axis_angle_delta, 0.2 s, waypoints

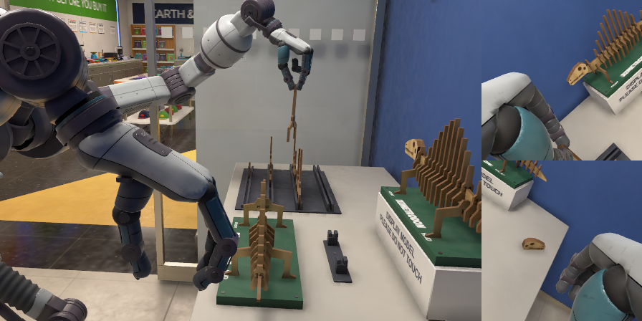R 651 -519 249, 0 -1 -100, 100 0 0, 50, tips 22 23 153, 30 93 155, 6 94 154. L 835 320 379, 7 -1 -100, -97 23 -7, 0, tips 22 -46 153, 25 -68 155, 9 -55 79. Base. Camera 754 -917 489, -6 96 -28, 100 7 1

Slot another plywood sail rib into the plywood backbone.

right position: 0.0 0.0 0.0; thumb: 0.0 0.0 0.0; index: 0.0 0.0 0.0; middle: 0.0 0.0 0.0
left position: -1.3 -5.5 -0.5; rotation: -0.03 0.06 -1.00 9.3; thumb: 0.1 -0.7 -0.2; index: 0.1 0.7 -0.3; middle: 0.0 0.0 0.0
base: 0.0 0.0 0.0
